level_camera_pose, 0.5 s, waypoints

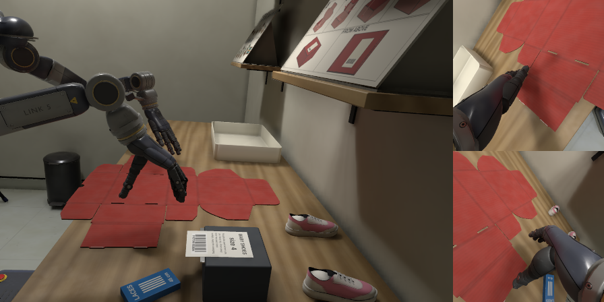R -139 299 595, -9 99 -9, 91 12 39, 96, tips 15 -12 123, 21 106 124, 4 106 125, -13 107 122, -28 104 102. L -253 339 1068, -28 96 9, -91 -29 29, 28, tips 55 -104 75, 26 -140 101, 4 -153 102, -18 -145 98, -39 -120 88. Base. Camera 1193, 3 30 95, 100 -9 0
R465575399491599491591512539096t500500500i500500500m500500500r500500500l500500500 L437585517472596509409471529028t500500500i500500500m500500500r500500500l500500500 B500500500

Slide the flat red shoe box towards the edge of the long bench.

R464577395487599495592514538096 Li500497496m500501500l499498496
